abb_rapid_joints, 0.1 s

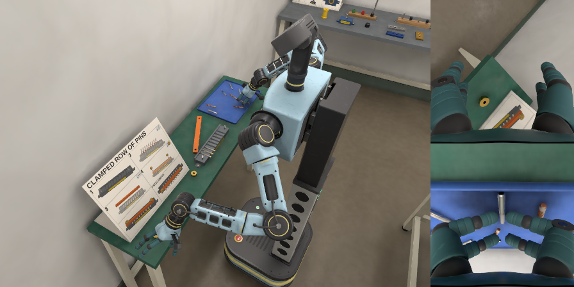R joints 82 82 -122 109 48 -31 -41, 442 -391 11, 45 3 -89, -6 100 0, 9, tips 19 -12 109, 19 12 109, -19 12 109, -19 -12 109. L joints -52 29 48 124 26 -72 -136, 241 599 84, 23 50 -84, 50 68 54, 112, tips 19 66 131, 19 -66 131, -19 -66 131, -19 66 131. Torso joints 695. Base. Camera -191 911 1134, 37 -59 -72, -85 -53 1
T_ROB_R: MoveAbsJ [81.7,82.2,-122.4,109.1,47.6,-31.0,-41.1], vmax, fine, tool0;
T_ROB_R: g_MoveTo 8.5;
T_ROB_R: Set_thumb [18.6,-12.5,109.3];
T_ROB_R: Set_index [18.6,12.2,109.2];
T_ROB_R: Set_middle [-18.6,11.5,108.6];
T_ROB_R: Set_ring [-18.6,-12.3,109.0];
T_ROB_L: MoveAbsJ [-52.5,29.5,48.5,124.5,26.3,-72.2,-136.0], vmax, fine, tool0;
T_ROB_L: g_MoveTo 111.7;
T_ROB_L: Set_thumb [18.6,66.1,131.1];
T_ROB_L: Set_index [18.6,-66.0,131.1];
T_ROB_L: Set_middle [-18.6,-66.0,131.1];
T_ROB_L: Set_ring [-18.6,66.1,131.0];
Set_torso [695.4];
Set_base [0.0,0.0,0.0];

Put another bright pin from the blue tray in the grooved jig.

T_ROB_R: MoveAbsJ [81.4,81.8,-122.5,108.7,47.1,-30.7,-40.5], vmax, fine, tool0;
T_ROB_R: g_MoveTo 8.3;
T_ROB_R: Set_thumb [18.6,-11.9,109.3];
T_ROB_R: Set_index [18.6,11.7,109.2];
T_ROB_R: Set_middle [-18.6,11.7,108.8];
T_ROB_R: Set_ring [-18.6,-11.6,109.1];
T_ROB_L: Set_index [18.6,-66.2,131.0];
T_ROB_L: Set_middle [-18.6,-66.2,131.0];
T_ROB_L: Set_ring [-18.6,66.2,131.0];
Set_base [0.0,-0.1,0.0];
